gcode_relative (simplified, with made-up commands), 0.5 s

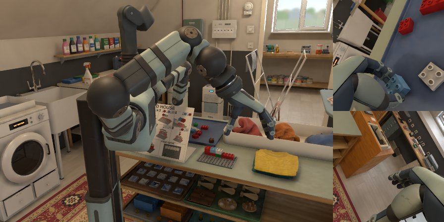R 435 -355 442, 0 0 -100, 100 0 0, 81, tips 13 -10 103, 18 89 104, 3 90 105, -11 90 102. L 94 642 35, -1 0 -100, 70 -72 -1, 26, tips 13 -18 104, 19 -57 105, 5 -57 105, -8 -34 50. Base. Camera 311 -975 701, -12 94 -31, 99 12 -2

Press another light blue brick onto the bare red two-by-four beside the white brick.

T1 G91 G1 X0.1 Y-0.3 Z-0.1
T2 G91 G1 X71.2 Y-7.9 Z50.9 A-0.3 B-0.3 C-10.6 S11.9
T2 M100 (ring) 0.0 -1.0 -1.6
